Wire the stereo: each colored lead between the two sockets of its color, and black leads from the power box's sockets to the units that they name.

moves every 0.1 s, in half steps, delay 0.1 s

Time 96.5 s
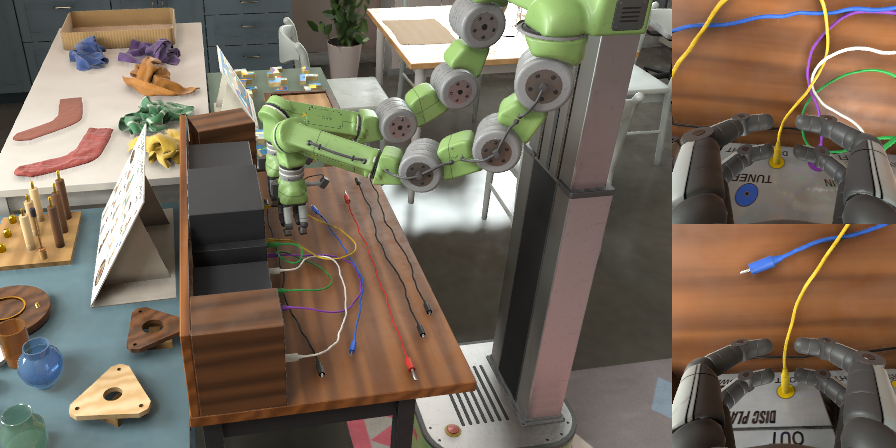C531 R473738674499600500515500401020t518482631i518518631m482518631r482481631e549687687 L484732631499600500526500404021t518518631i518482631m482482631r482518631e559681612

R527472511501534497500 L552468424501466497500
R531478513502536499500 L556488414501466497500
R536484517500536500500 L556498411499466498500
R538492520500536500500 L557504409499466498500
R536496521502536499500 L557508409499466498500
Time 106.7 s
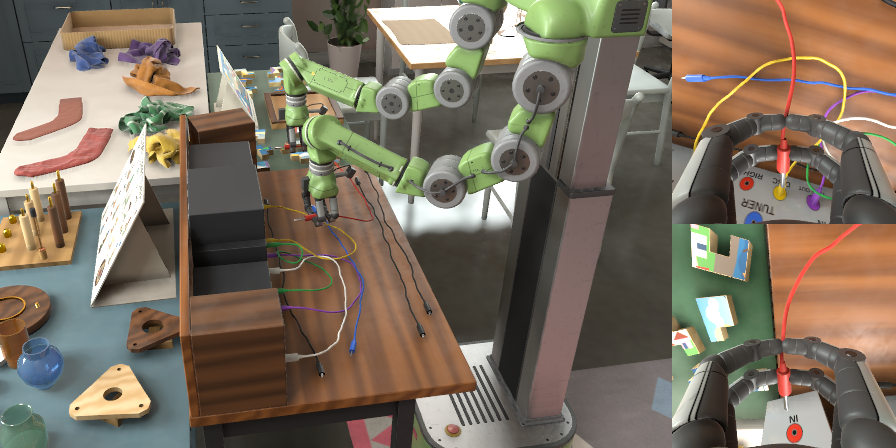C531 R479734745501600500519500402000t518493630i518505630m482511629r482487629e550681714 L497734644497599511537511408000t519508630i518495631m482488629r482512629e571689612

R449506503501468502500 L443548526503528505500
R459516496501480502500 L459550511502518503500
R470520491499492503500 L472540497
R486514493 L486524493
R498506497501500502500 L496510493
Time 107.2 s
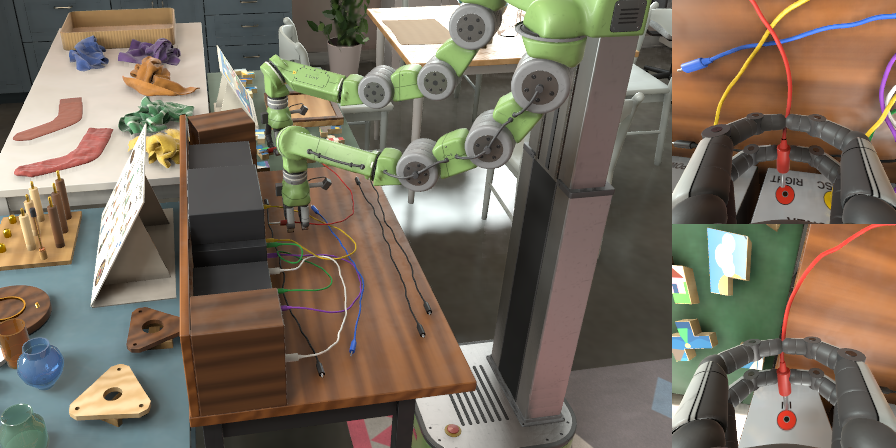C531 R467738745501600500542499409000t518493630i518505630m482511629r482487629e539675717 L483744651499599513518513402000t519508630i518495631m482488629r482512629e558683617

R502500499
hold
hold
hold
hold
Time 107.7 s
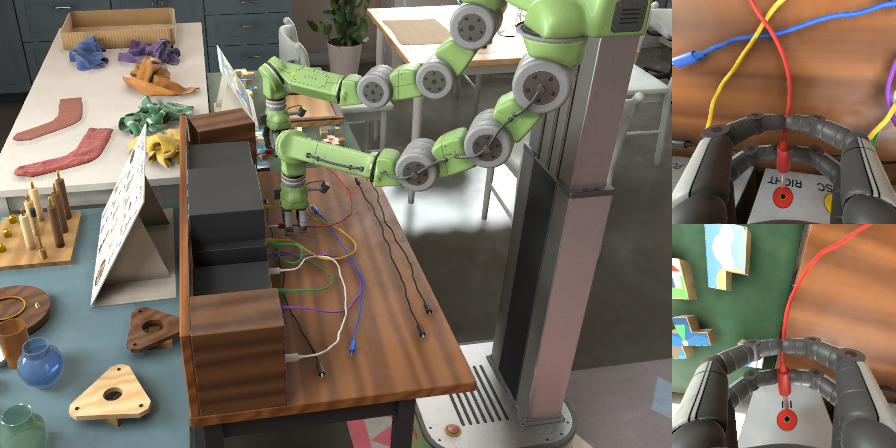C531 R466738745500600500542500409000t518493630i518505630m482511629r482487629e538675717 L483745651498599513518513403000t519508630i518495631m482488629r482512629e557683617

hold
R505498497 L502500496
hold
R502498496
hold
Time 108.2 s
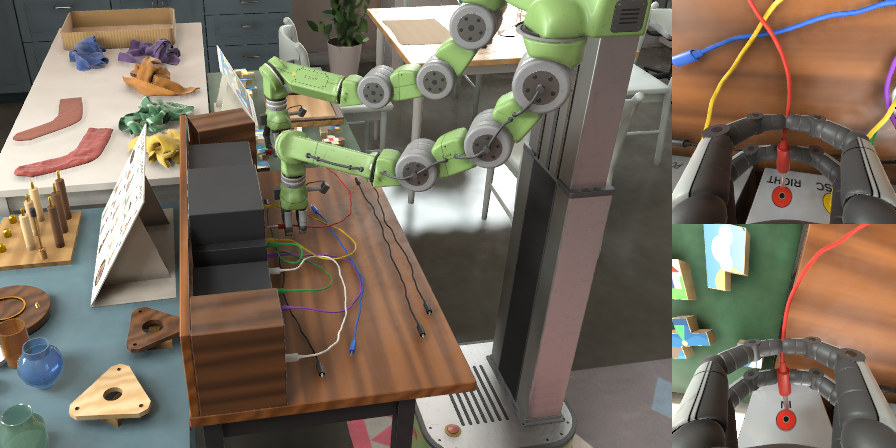C531 R466738745500600500542500409000t518493630i518505630m482511629r482487629e539675717 L482745650497599513518513403000t519508630i518495631m482488629r482512629e558683617

hold
L502500499
R499498498 L499500498
R495498496 L496498498
R494498494 L493498497
R494500494 L491500497
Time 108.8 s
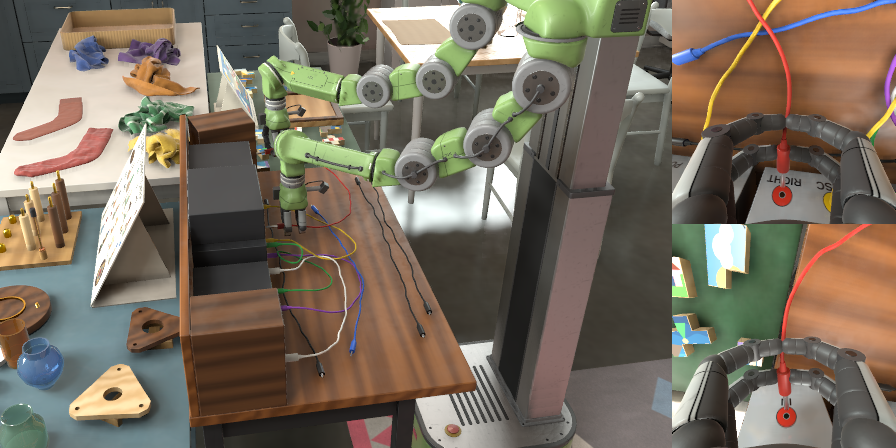C531 R465738744500600500542500409000t518493630i518505630m482511629r482487629e538674717 L482745650498599513518513403000t519508630i518495631m482488629r482512629e556682617

R494498494 L491500497
R494498494 L493500497
R494498494 L493500497
R494500494 L493500497
R493500493 L491498497
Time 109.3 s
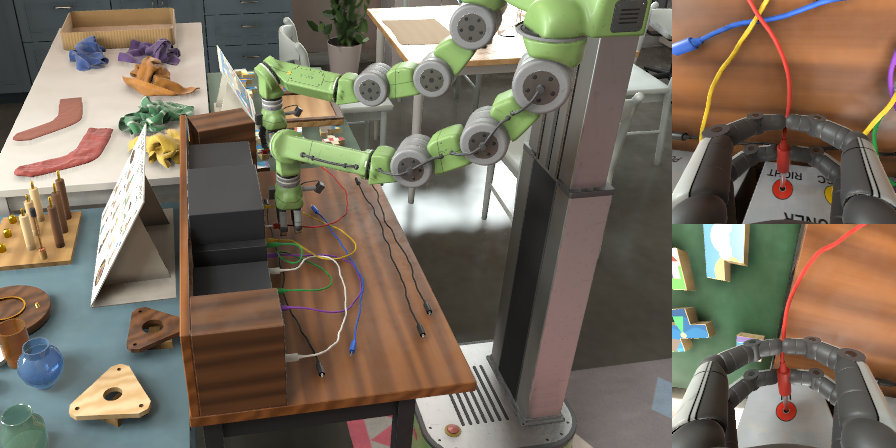C531 R463737743500600500542500409000t518493630i518505630m482511629r482487629e536673716 L479745650498599513518513403000t519508630i518495631m482488629r482512629e554680617

R493500493 L491500497
R492498496 L493502497
R491498494 L492500496
R493500493 L492500496
R493498493 L491498497
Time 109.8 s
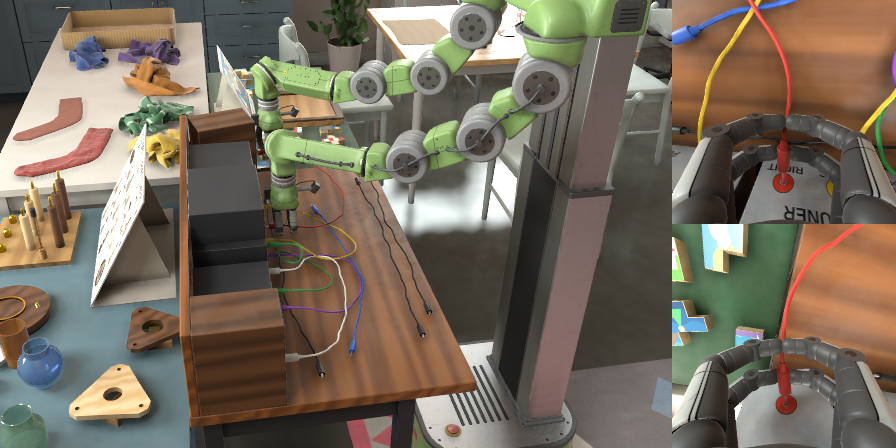C531 R461737742501600500542500409000t518493630i518505630m482511629r482487630e534671716 L476745649498599513518513403000t519508630i518495630m482488629r482512629e552678617

R494498492 L491498497
R492498491 L492500496
R489498491 L489498495
R487498492 L487500495
R486498490 L485500496
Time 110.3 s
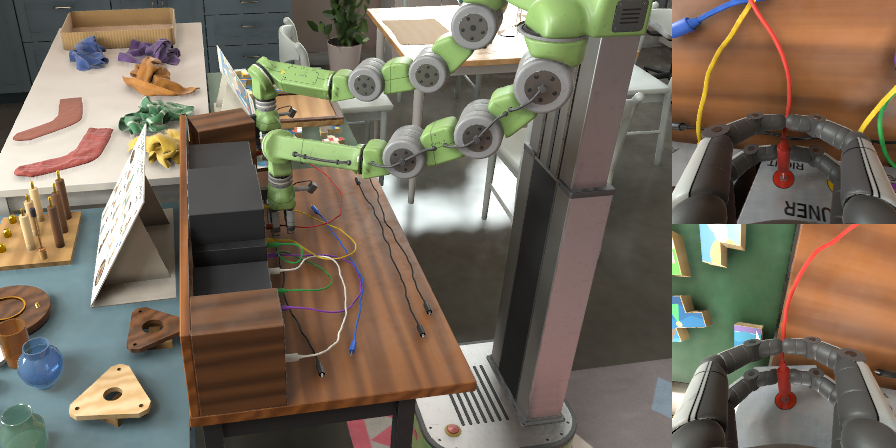C531 R459737741501600500541500409000t518493630i518505630m482511629r482487630e532670716 L475744649498599513518513403000t519508630i518495630m482488629r482512629e549675617

R487496492 L487498495
R486494490 L487496495
R483492490 L484496494
R481492489 L478496493
R479492487 L476494492
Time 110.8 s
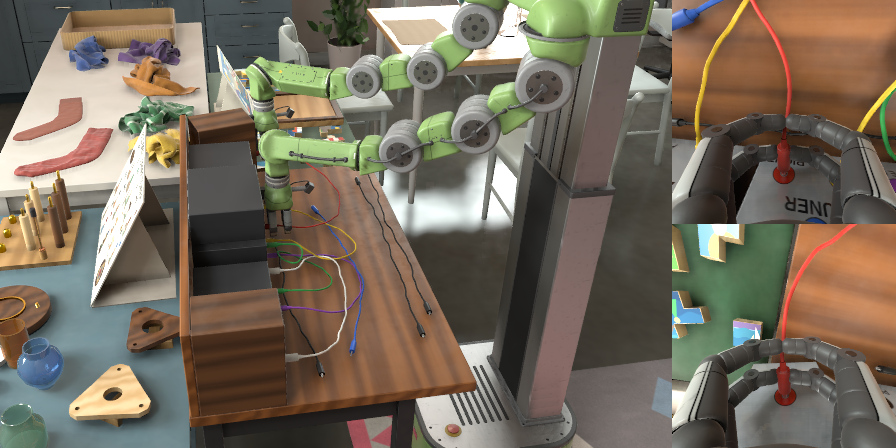C531 R458737740501600500541500409000t518493630i518505630m482511629r482487630e530668716 L473744649498599513518513403000t519508630i518495630m482488629r482512629e547672618

R477490487 L478492493r500478486
R478490488m500478485 L479492495
hold
hold
hold
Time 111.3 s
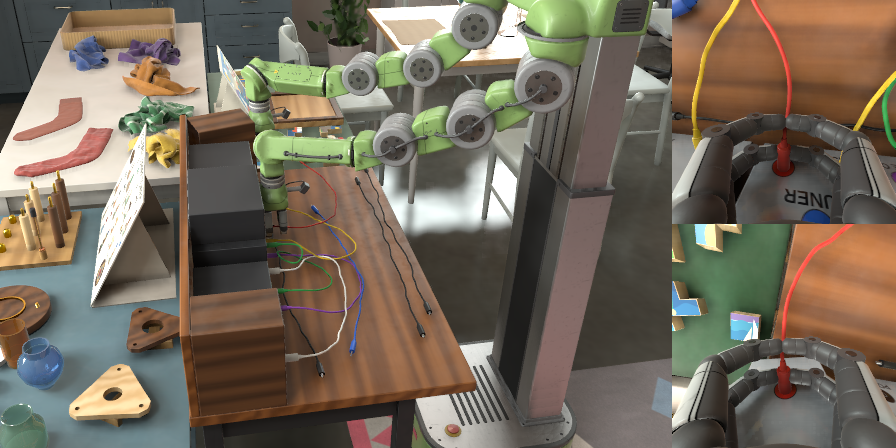C531 R455737739501600500541499409000t518493630i518505630m482512630r482488630e527666716 L471744648499599513518513403000t519508630i518495631m482488629r482512629e544668618

R493494497 L492496496
R500496500t500510492i500483487m500483489r500518488 L499498498t500490492i500517487m500516490r500483490
R500496500t500499497i500499496m500495496r500506496 L499500498t500500498i500502496m500505497r500495497
Rt500490500i500511500m500505500r500496500 Lt500509500i500489500m500495501r500504501
Rt500489501i500514501m500507501r500494501 Lt500510501i500486500m500494501r500506501
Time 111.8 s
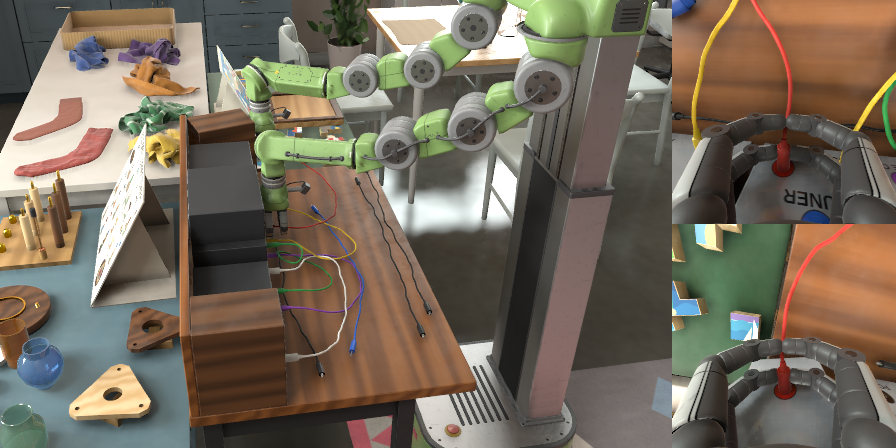C531 R455737739501600500542500409000t518491629i518506629m482513630r482487630e528667716 L471745648498599513518513403000t519509629i518494630m482487630r482513629e545670618

R500496500t500490501i500513501m500506501r500494500 L502498499t500509501i500486501m500494501r500506501
R515494504t500497501i500506501r500497501 L517494500t500503501i500494501
R529486511i500501500m500501500r500499500 L531484503m500499500r500501500
R541474514t500501500 L550464502500496500500i500501500
R547466512500504500500 L560446496500490500500i500501500
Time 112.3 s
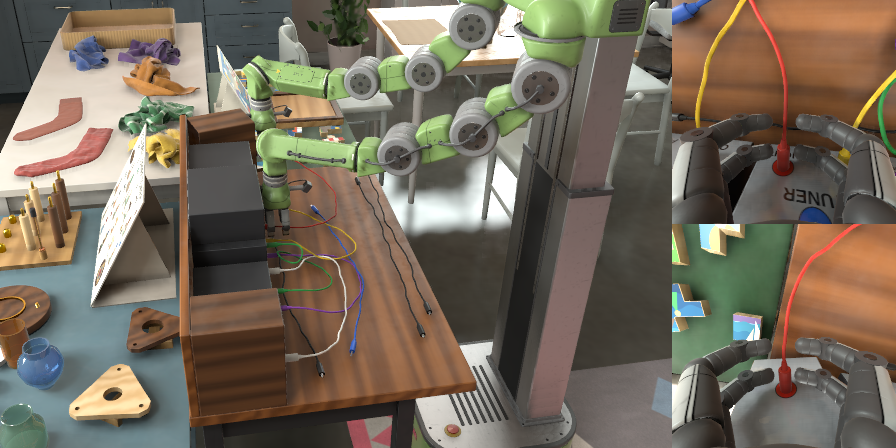C531 R457736740500600500542500409022t518481631i518519631m482519631r482481631e531669716 L473743648497599513518513403022t519519631i518481631m482481631r482519631e549674617

R550470500500518500500 L560442471499482498500
R550480488500530500500 L551444444498476497500
R547492473499536498500 L541456422498472494500
R544498461501538497500 L536466410498470494500
R536502454501538497500 L534474404497470495500
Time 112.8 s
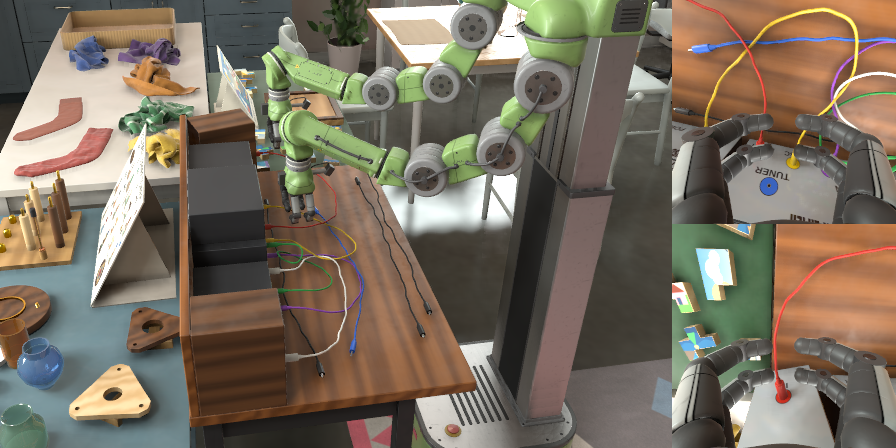C531 R470729739499600500524500403021t518482631i518518630m482519630r482481631e543676713 L487728638496599512535513407021t519519631i518482631m482481631r482519630e562684611

R530502448499538498500 L534480404497470495500
R527502448500538500500 L536488403497470495500
R526504446500538500500 L537496400497472495500
R526504446499538498500 L535502399495472496500
R525504444499538498500 L534508400496470498500
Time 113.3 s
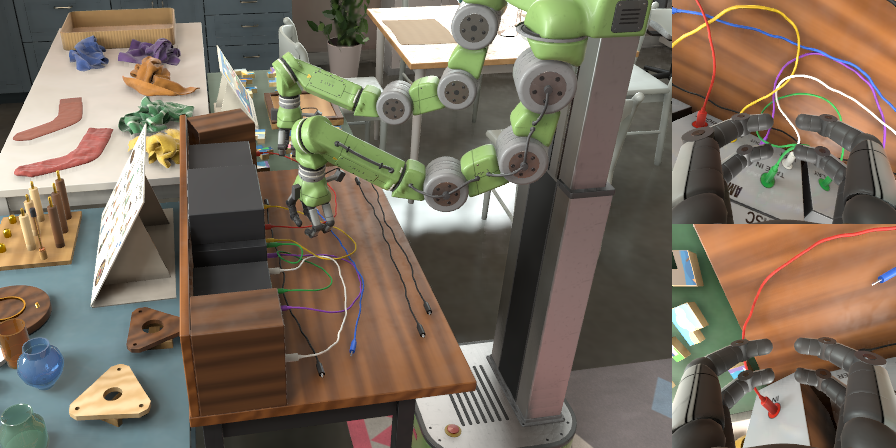C531 R478729724500600500485500401021t518482631i518518630m482519630r482481631e552684705 L496723610496600509561509421021t519519631i518482631m482481631r482519630e573687599

R525502444500538500500 L534510400498470497500
R526502446500536500500 L535512402497470495500
R526504446500536500500 L536514403495470496500
R525504447499536498500 L536516403496472498500
R525504447499538498500 L536514403498472497500
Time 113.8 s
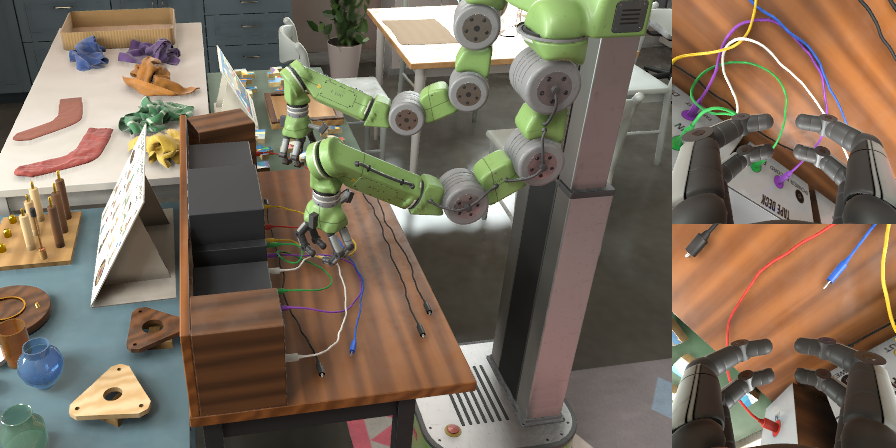C531 R484729711500600500455500411021t518482631i518518630m482519630r482481631e558688700 L504725586497600505579506439021t519519631i518482631m482481631r482519630e579690593

R525504447500538500500 L534514404498472497500
R526504446500538500500 L534514404495470496500
R525502444500536500500 L534514404495470496500
R525504447500536500500 L536514406496472498500
R526504449497538499500e517494486 L533514410496472498500
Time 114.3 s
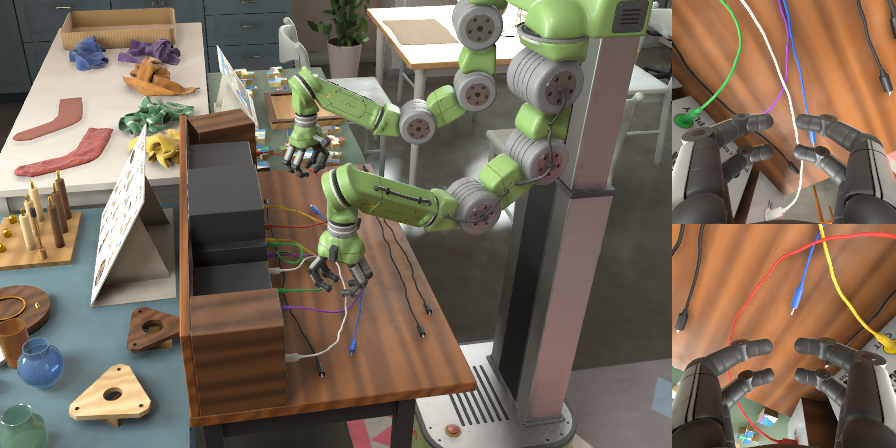C531 R490730696500600501427500432021t518482631i518518630m482519630r482481631e564691695 L513728560498600503593503462021t519519631i518482631m482481631r482519630e582691585

R525504452497538499500e517490489 L527510426496472498500
R520504458500534500500e512492489 L521508445496474498500
R512506475500520500500 L513506472496482498500
R506502491500508500500 L503502491
hold
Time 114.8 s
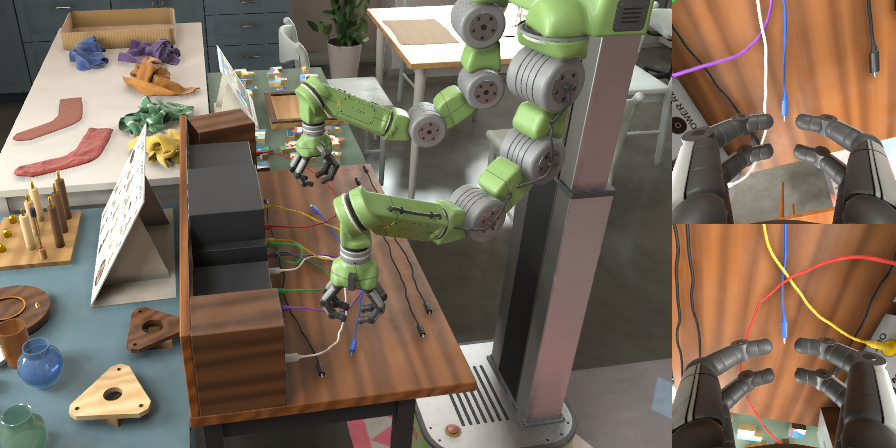C531 R495730685500600501410500457021t518482631i518518630m482519630r482481631e568692692 L519730542500600500599500485021t519519631i518482631m482481631r482519630e583691580

L501502502
hold
hold
hold
hold
hold
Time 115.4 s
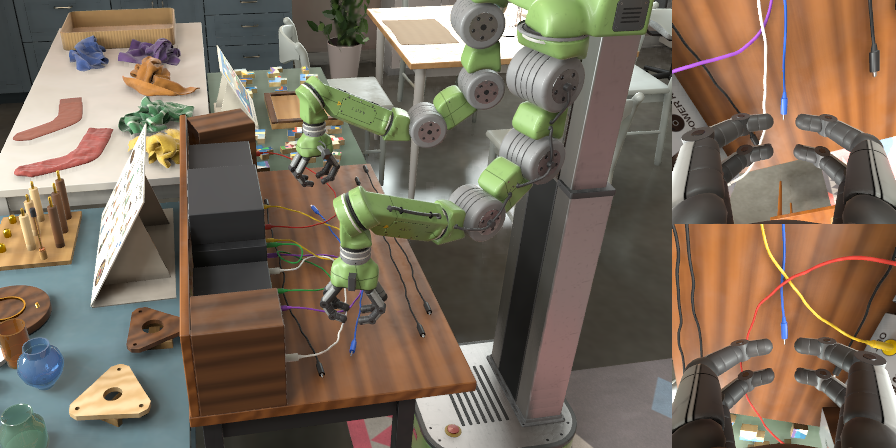C531 R495730685500600501409500458021t518482631i518518630m482519630r482481631e569692692 L519730542500600500599500485021t519519631i518482631m482481631r482519630e583691580

R499504503 L501502504
R499506503
hold
hold
hold
R507520493 L504522509
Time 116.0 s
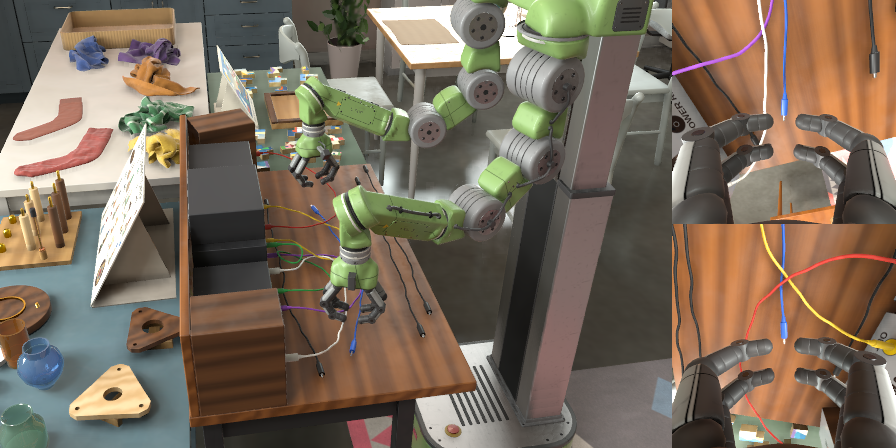C531 R495730685500600501409500458021t518482631i518518630m482519630r482481631e568692692 L519730543500600500599500485021t519519631i518482631m482481631r482519630e583691580

R510540483 L506542520
R512556478498498501500 L508552526501502502500
R513562477 L508554523
R512566482 L509560520500502500500
R510566486 L507560517
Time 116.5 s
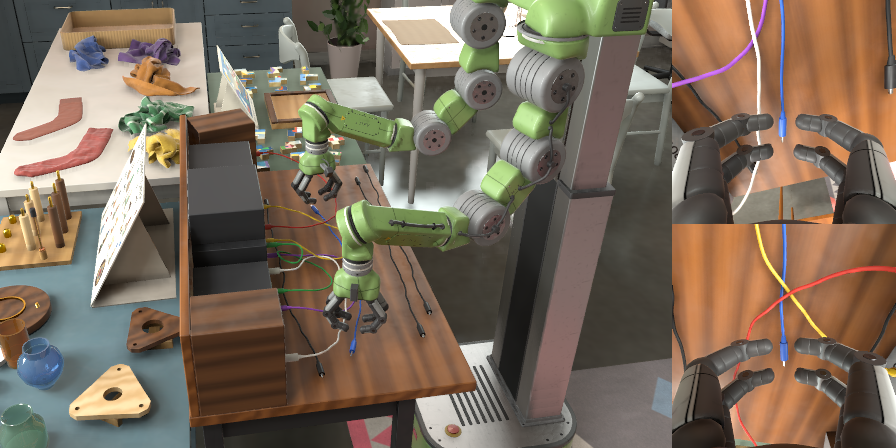C531 R497743680500600500410500457021t518482631i518518630m482519630r482481631e572697691 L521742548500600500599500484021t519519631i518482631m482481631r482519630e587696583

R504554492 L502554511
R503540498 L502544503
R503522501 L506528501
L510514500
R501504502500498500500
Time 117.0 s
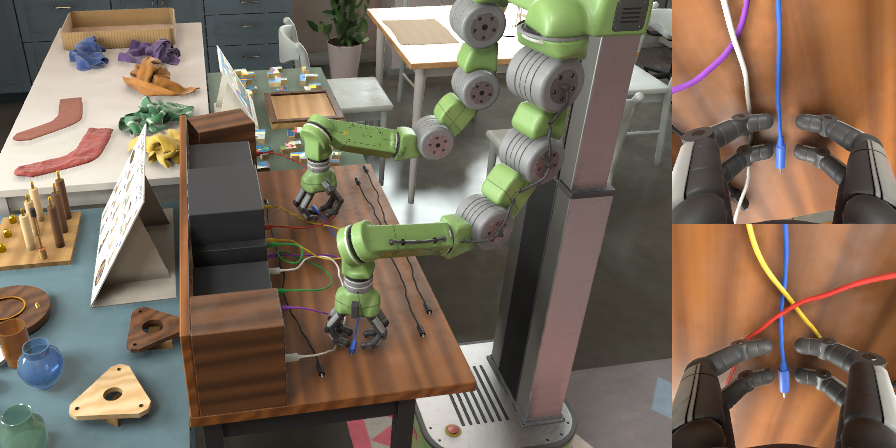C531 R498753678500600500410500457021t518482630i518518630m482519630r482481631e574700691 L521753549500600500599500484021t519518631i518482631m482481631r482519630e589700585

Lm500501500
L503504501
Lt499500500
hold
Rr500501500
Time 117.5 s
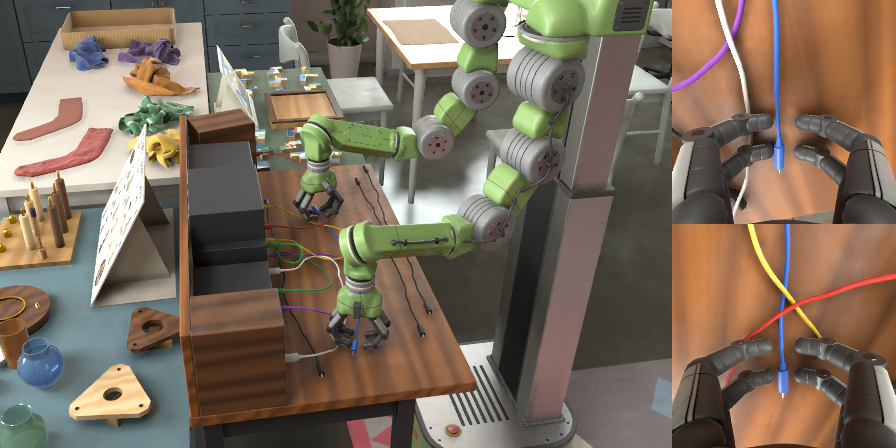C531 R498753679500600500410500456021t518482630i518518630m482519630r482481630e574700691 L522753549500600500599500484020t518518630i518482630m482482630r482519630e590700585

hold
hold
R503502501500498500500t500505500i500495500m500495500r500505500 L503504501500502500500t501496500i500505500m500505500r500495500
R503502501500496500500 L503504501500504500500
R500502500r500505500 Lt500496500i500505500m500505500r500495500
Rt500503500i500495500m500495500r500505500 L501504502t500497500i500505500m500505500r500495500
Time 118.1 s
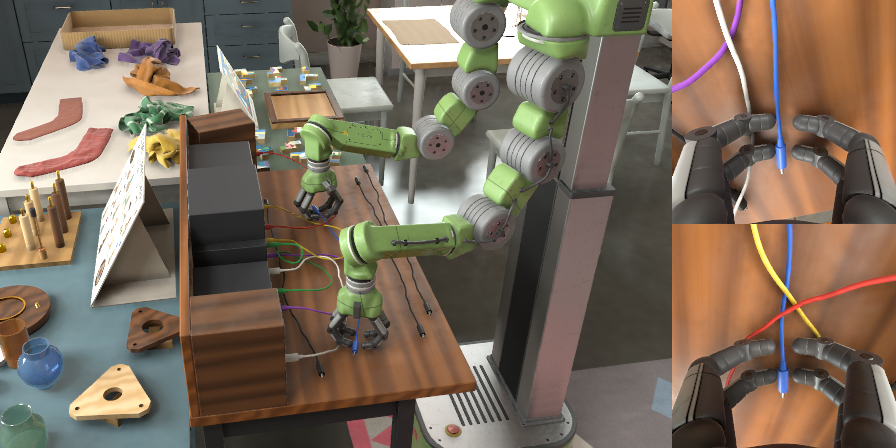C531 R498753679500600500411500455014t518485630i518515630m482515630r482485630e574700691 L522753549500600500598500482014t519515630i518485630m482485630r482515630e590700585

Rt500503500i500495500m500495500r500505500 Li500505500m500505500r500495500
Rt500503500i500495500m500500501r500500501 Lt500497500i500505500m500502500r500500501
Rt500503500i500495500m500501500r500499500 Lt500497500i500505500m500499500r500501500
Rt500504500i500495500 Lt500496500i500505500
Rt500504500i500495500 Lt500496500i500505500
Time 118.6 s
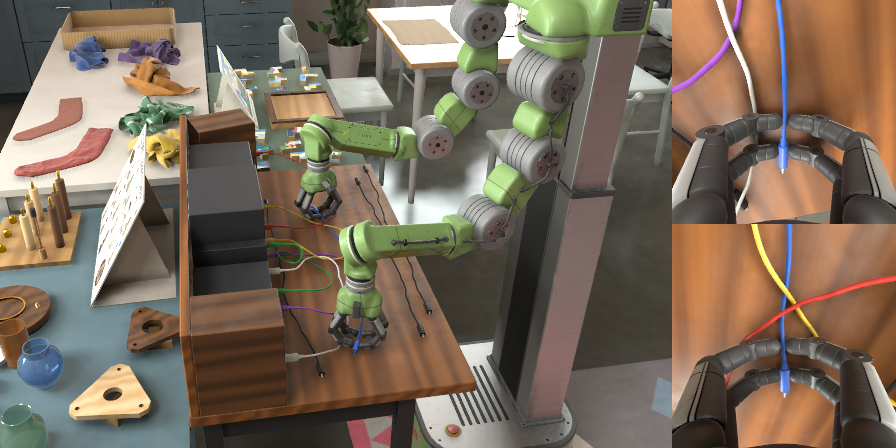C531 R498753678500600500411500454003t518490630i518509630m482513631r482488631e574700691 L522753549500600500598500482003t518511630i518491631m482487631r482513631e590700586

Rt500504500i500495500 Lt500496500i500505500
Rt500505500i500494500 Lt500496500i500506500
Rt500503497i500494496m500494497r500506497 Lt500497497i500506496m500506497r500494497
Rt500510492i500484489m500485491r500515491 L503506501t500491493i500515490m500515492r500485492
Rt500515487i500477481m500478485r500522485 Lt500485489i500523482m500522486r500478486
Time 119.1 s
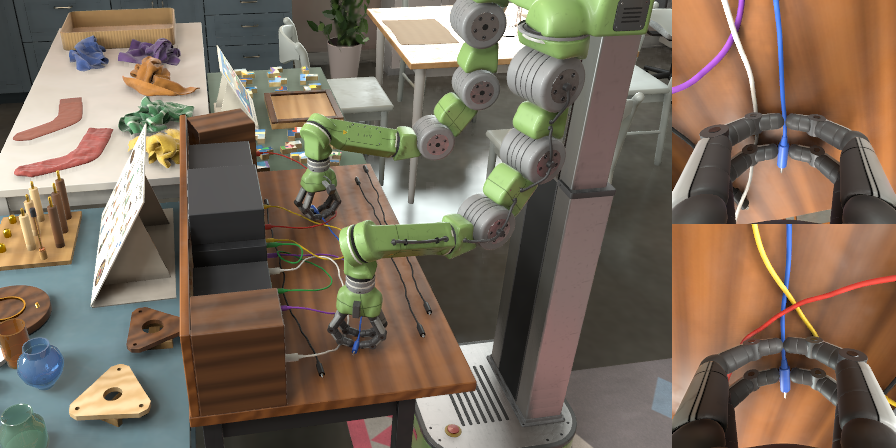C531 R498752678500600500411500454000t518492632i518507632m482513630r482488631e574700691 L522753549499600500598501482000t518508632i518493632m482487630r482512630e590700585

Rt500516488i500476481m500478485r500523484 Lt500484489i500524482m500522485r500478485
Ri500477482r500522485 Lt500485489
hold
hold
hold
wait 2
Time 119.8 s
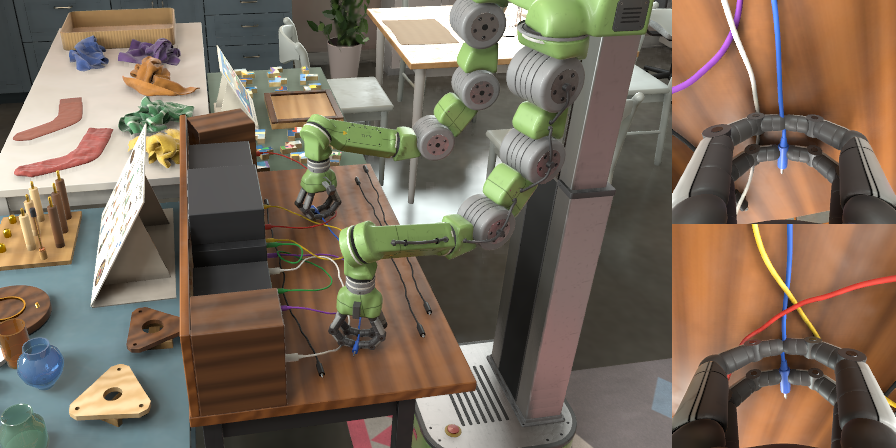C531 R498753678500600500411500454000t518493630i518505630m482511629r482490629e574700691 L522753549500600500598500482000t518506629i518495629m482489629r482510629e590700585

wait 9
R503488501 L501488502
R503476501 L502470506500502500500
R501466502 L504452524500506500500
R501464502 L507440546500510500500
R498464501498494501500 L510442568500518500500
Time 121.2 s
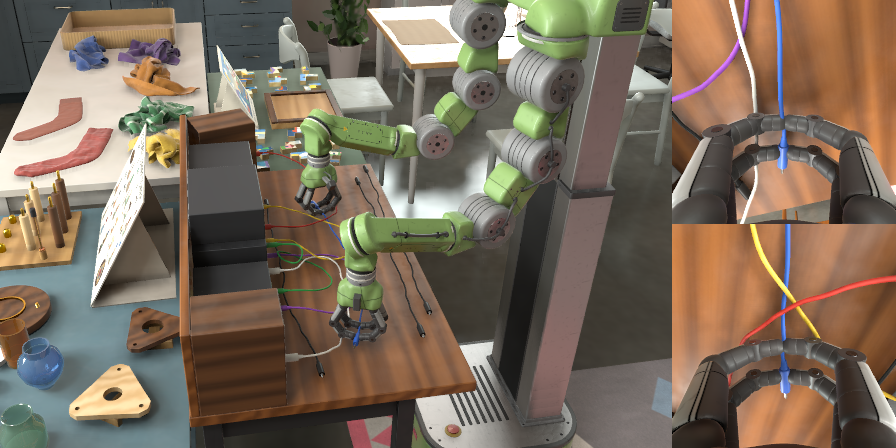C531 R498748678500600500411500454000t518493630i518505630m482511629r482490629e574699691 L522747551500600500598500480000t518506629i518495629m482489629r482510629e590699586

R498466501496484501500 L510450583500526500500
R500468500494474502500 L503460590502530499500
R500470500492468503500e496494501 L493468594502532499500e505474521
R497472499492464503500e494500502 L486476597500532500500e499470520
R493472500491464504500e491500501 L481484597500532500500e493472519
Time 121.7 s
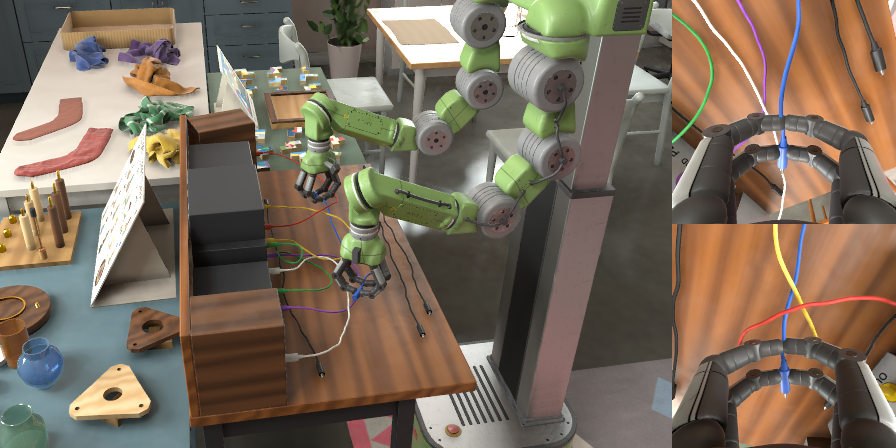C531 R498737678498600495422495437000t518493630i518506630m482511629r482490629e572697692 L523733575500600500590500456000t518506629i518495629m482489629r482510629e595694594

R490474500491464504500 L478486597502532499500
R486476497492462503500 L479484598502530499500
R482478498492462503500 L481484597501530502500
R479480497491464504500 L481484597503532501500
R478482496492464506500 L480484596503532501500
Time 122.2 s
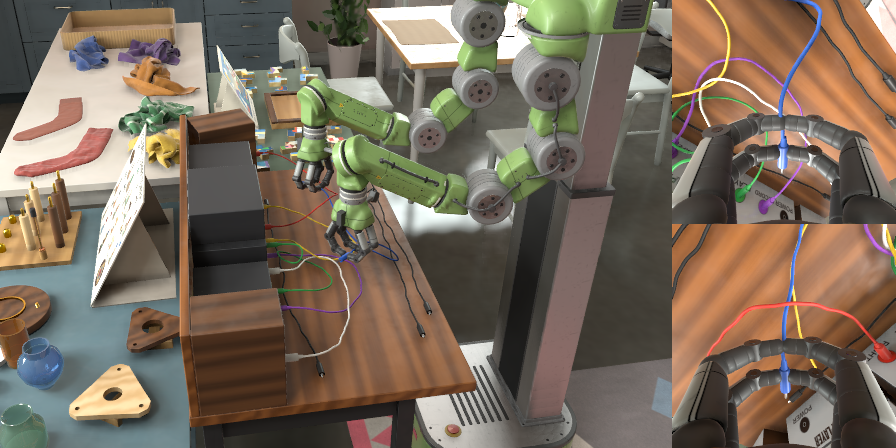C531 R494730678498599486449487415000t518494630i518506630m482511629r482490629e567695693 L518728602500600499573500432000t518506629i518495629m482489629r482510629e591691599

R475486495492462506500 L479484594501530502500
R472486495491462504500 L477486595500530500500
R474486493491464504500 L471488592502530499500
R474486493492464506500 L452496578503530501500
R475488495493464504500 L433504562503530501500
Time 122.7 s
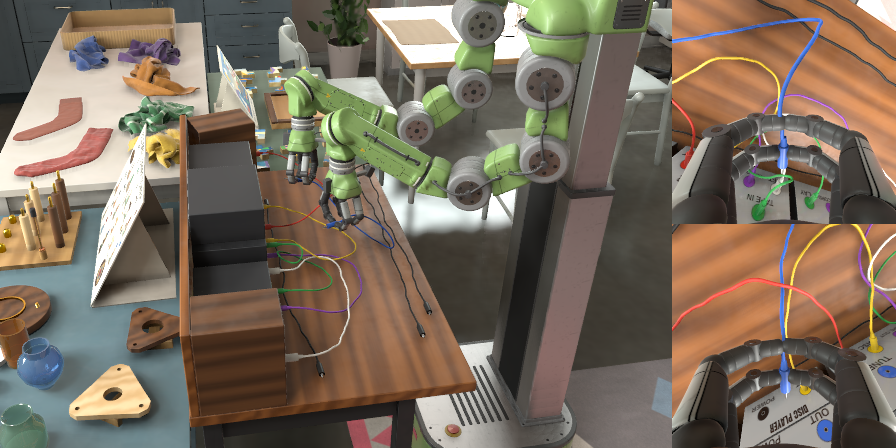C531 R487726676500598478478479405000t518494630i518506630m482511629r482490629e560691693 L512724625501600499553499415000t518506629i518495629m482489629r482510629e583687606

R474488493493464504500 L417508549501532502500
R471488493492464506500 L411512540501532502500
R469492494492468506500 L414516537502530503500
R471496493493474504500 L418518532502528503500
R474506493497484502500 L436522516502518503500
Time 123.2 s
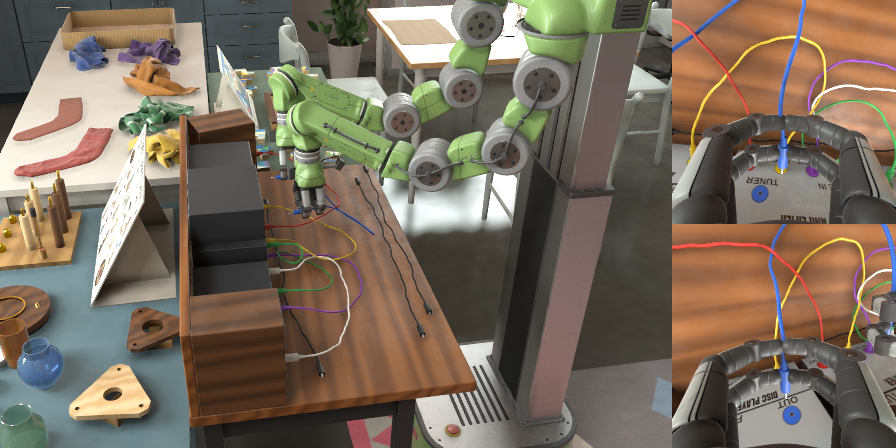C531 R479723675504596472511472405000t518494630i518506630m482511629r482490629e551685694 L491727639501600499527499404000t519506629i518495629m482489629r482510629e562680615

R478514493 L458524502
R488512493 L481518493
R497504495 L496508493
hold
hold
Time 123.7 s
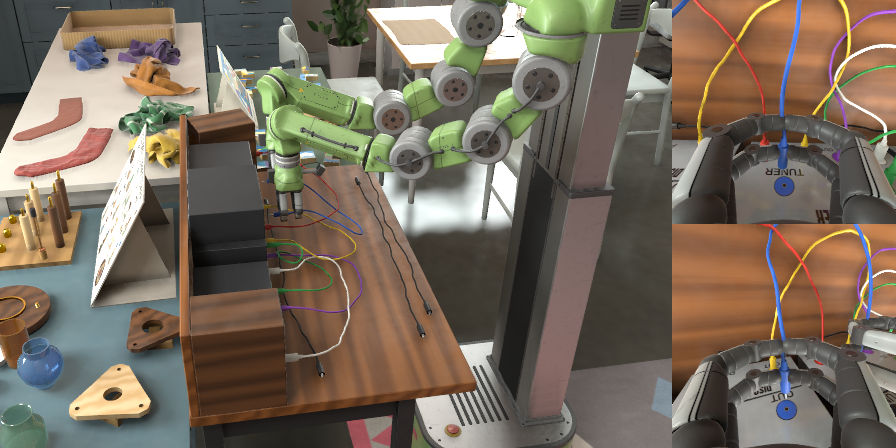C531 R474725674505596471518471406000t518494630i518506630m482511629r482490629e546684694 L481731642500600500519500402000t519506629i518495629m482489629r482510629e554676617

hold
hold
hold
hold
hold
hold
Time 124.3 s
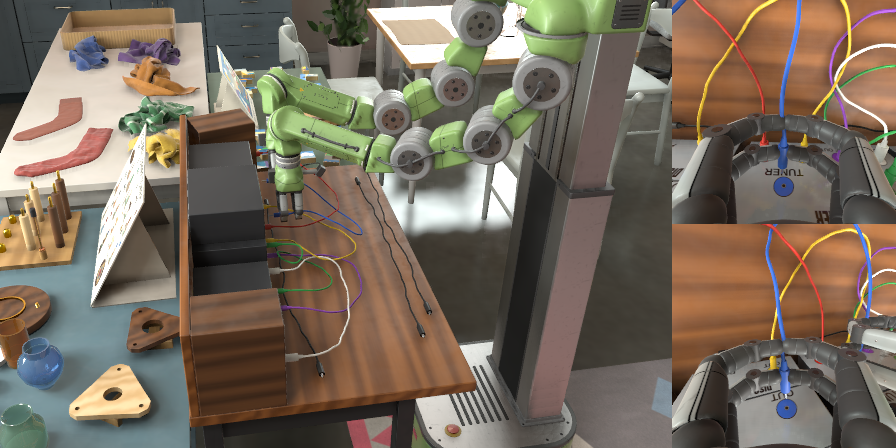C531 R474725674505596471517471406000t518494630i518506630m482511629r482490629e546684694 L481731642500600500519500402000t519506629i518495629m482489629r482510629e554676617

R503500498
R505500497 L502500496
hold
hold
Re497466499
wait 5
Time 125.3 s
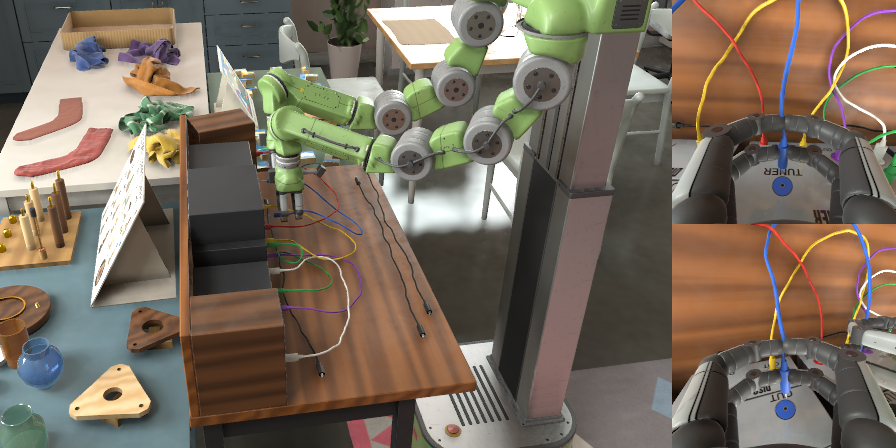C531 R474725674505596471517471406000t518494630i518506630m482511629r482490629e547684694 L481731641500600500519500402000t519506629i518495629m482489629r482510629e555676617

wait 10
R499500498
R496500498 L498500497
R495500496 L493500497
R493502497 L493500497499500503500
R493502497 L495500496
R493500497 L493500497
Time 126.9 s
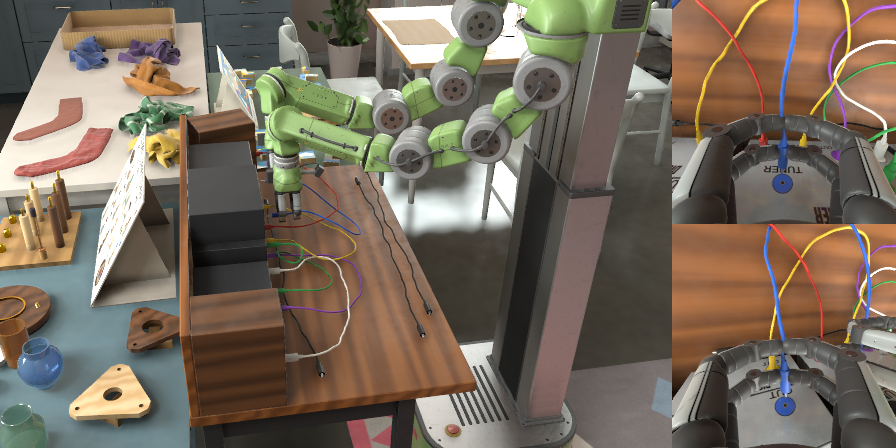C531 R473725673505596471517471406000t518494630i518506630m482511629r482490629e545683693 L479731641499600500519500402000t519506629i518495629m482489629r482510629e554675617

R493498497 L492500496499500503500
R493500497 L492498496
R495502496 L495500496
R495502496 L495500496
R493500497 L493502497
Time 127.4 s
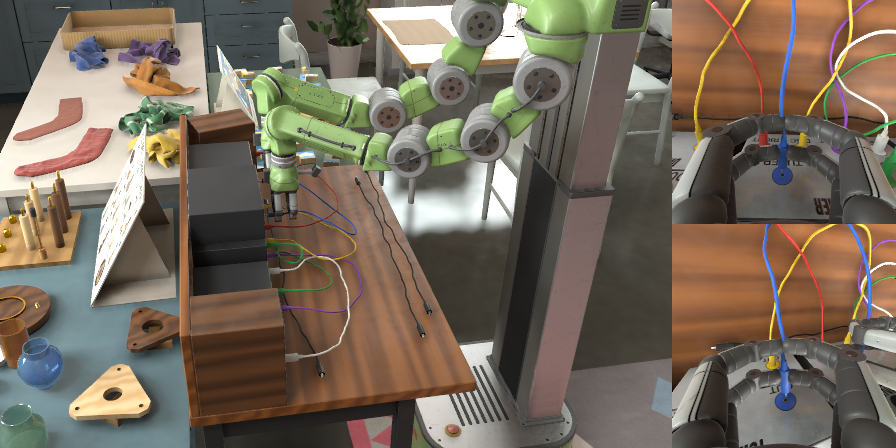C531 R471725673505596471517471406000t518494630i518506630m482511629r482490629e543682693 L477730641498600500519500402000t519506629i518495629m482489629r482510629e552674617

R491500497 L492500498
R491500497 L493500497
R492500496 L493502497
R492498496 L491502497
R489498498 L487500495
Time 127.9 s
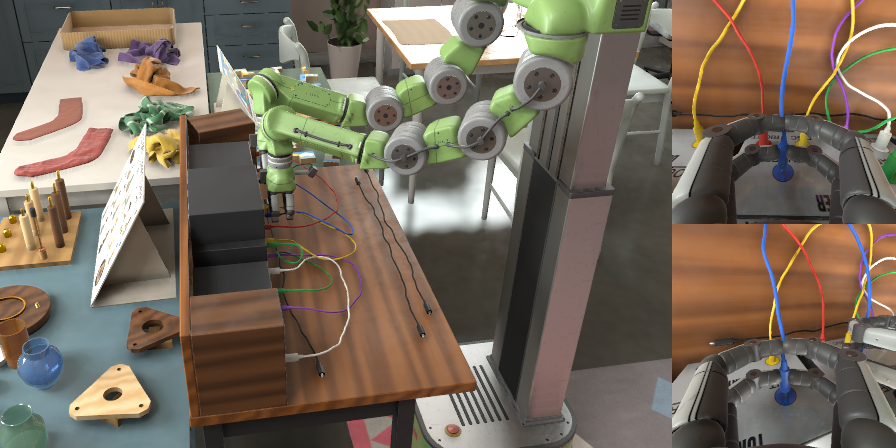C531 R468725673505596471517470406000t518494630i518506630m482511629r482490629e541680693 L475731640498600500519500402000t519506629i518495629m482489629r482510629e550672617

R486498497 L484498494
R485498496 L481498493
R485498496 L478496493
R482496495 L474494491
R479496495 L472492490
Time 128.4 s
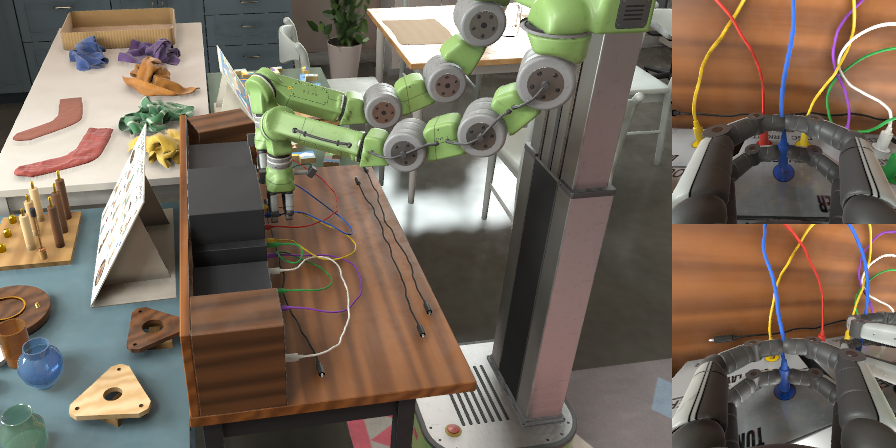C531 R467724672506596471517470406000t518494630i518506630m482511629r482490629e538679693 L475731641498600500519500402000t519506629i518495629m482490629r482510629e548670618

R478496496 L470494491
R481496496m500478485 L471494489m500522485r500478485
R498504497500500500500 L498504497500500500500
hold
R498504497 L496504498
